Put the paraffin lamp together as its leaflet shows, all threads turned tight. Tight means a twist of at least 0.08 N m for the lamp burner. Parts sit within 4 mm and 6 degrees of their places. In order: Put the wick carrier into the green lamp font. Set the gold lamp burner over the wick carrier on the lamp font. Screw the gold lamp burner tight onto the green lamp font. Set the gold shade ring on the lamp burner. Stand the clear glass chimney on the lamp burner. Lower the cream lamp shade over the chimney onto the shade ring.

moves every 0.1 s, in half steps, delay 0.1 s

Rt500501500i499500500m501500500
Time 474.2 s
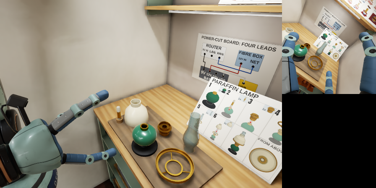C530 R476555315569507572573492432142t500418647i571541647m429541647e406493330

R505500503497498501500t500512500i490494500m510494500
R512500508493496503500
R524502518485494505500t500510499i491495499m509495499
R537502531476490508500t500507499i491495499m509495499
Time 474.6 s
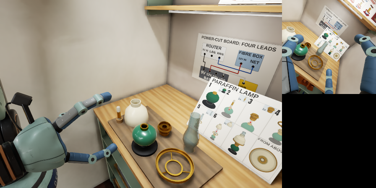C530 R479556317566513574575489435123t500430647i560535647m440535647e406493332

R551502550467484510500t500506500i490494500m510495500
R564504567457482511500t500505500i490494500m510494500
R566506586450482511500t500506500i489494500m511494500
R562508600449482510500t500507500i490494500m510494500
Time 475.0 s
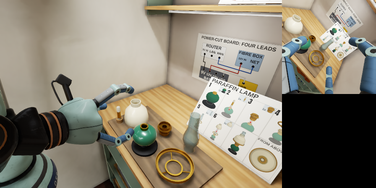C530 R491558332554541574584478450099t500438646i548528647m452528647e402492341

R549510608449482505500t500508500i490494500m510494500
R537514609451484502500t500509500i490494500m510494500
R522520610456486498500t500509500i490494500m510494500
R510528609458488494500t500509500i490494500m510494500
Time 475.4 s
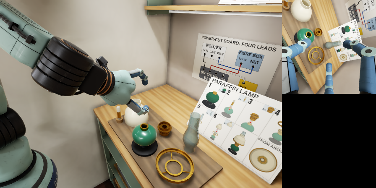C530 R499561352545564562589467470077t500448646i537521647m463522647e397491346

R498534606459488493500t500511500i489494500m510494500
R486542603462486489500t500512500i495498500m506497500
R473550601464482486500t500512500i495497500m504497500
R463556598467480486500t500512500i497498500m503498500
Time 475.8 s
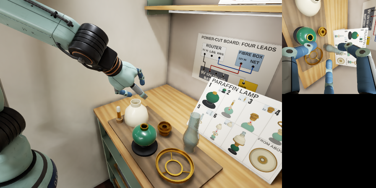C530 R499569375545577545588454491052t500461647i527516647m473516647e389491346

R454562594469476482500t500502500i495497499m505497499
R447566590473472480500t500506498i489493496m512493496
R440570585476468478500t500503499i497498499m503498499
R436572580479464477500t500509498i493496497m507496497
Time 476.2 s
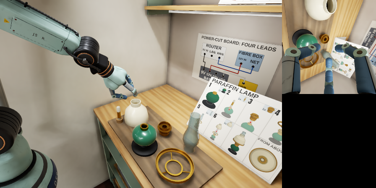C530 R486585398550579536577441523032t500471645i519511644m481511644e388490342

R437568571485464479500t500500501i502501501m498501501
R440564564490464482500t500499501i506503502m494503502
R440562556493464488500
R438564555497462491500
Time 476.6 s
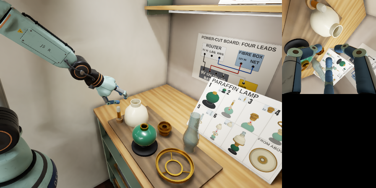C530 R475598410550576542561435545036t500472646i522512646m478512646e393491344

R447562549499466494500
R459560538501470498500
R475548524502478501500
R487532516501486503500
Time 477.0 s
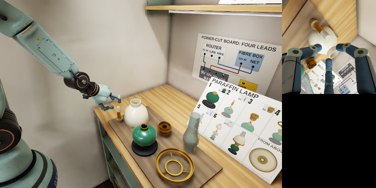C530 R464612421541574553545433559040t500472646i524513646m476513646e404493353

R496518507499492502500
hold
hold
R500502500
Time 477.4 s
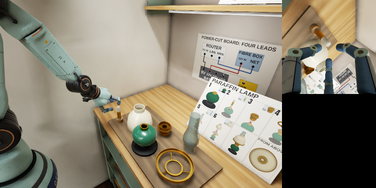C530 R463615422539575554544434561040t500472646i524513646m476513646e406494355

R502506501500498500500
R505514503502494501500
R512526508503488499500
R514534511501482498500
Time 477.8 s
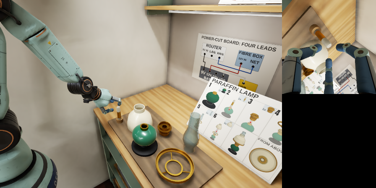C530 R464618423536574556541433562040t500472646i524513646m476513646e410496358

R514540511500482500500
R510540511500484500500
R506532509501490498500
R503520507
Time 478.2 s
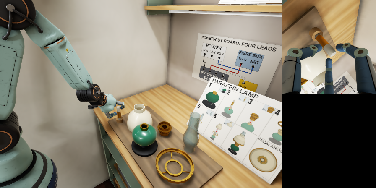C530 R466625425530574560533433566040t500472646i524513646m476513646e418499362

hold
R500502500
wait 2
Rt500492500i496498501m504498501
hold
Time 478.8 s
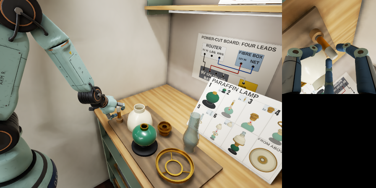C530 R467627425530574560533433566040t500472646i524513646m476513646e421501364

Ri496498501m504498501
Ri495498500m505498500
Ri495497500m505497500
Ri494497499m506497499
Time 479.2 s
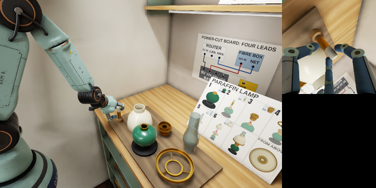C530 R467627425530574560533433566037t500464646i519511647m481511647e421501364

Ri495497499m505497499
Ri493497498m507497498
Ri493497498
Ri492497498m508498498
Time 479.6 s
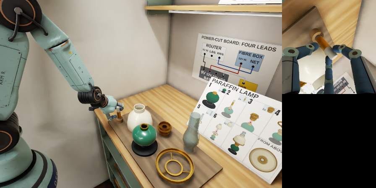C530 R467627425530574560533433566033t500464646i516508648m484509648e421501364

hold
Ri490498496m509498497
Ri489498496m511498496
R500496500
R500490500
R499478502500504500500
R500464500500510500500
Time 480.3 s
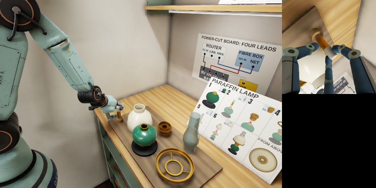C530 R467626425530574560533433566032t500464646i516508648m484508648e418500363

R504450493500520500500
R513442484500532500500
R523436467500538500500
R537434450500540500500
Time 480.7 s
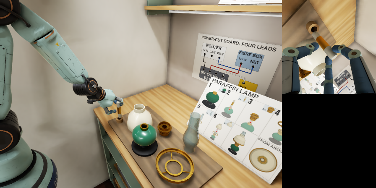C530 R469614423540574554545433559032t500464646i516508648m484508648e407494355

R552434431500540500500
R561438420500538500500
R565446414500536500500
R569452411498532499500
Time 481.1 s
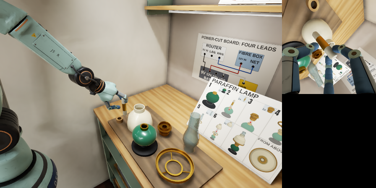C530 R480600407554574540560433543032t500464646i516508648m484508648e396491346

R569460411498530499500
R567468415498528499500
R560476422498524499500
R551484433500520500500
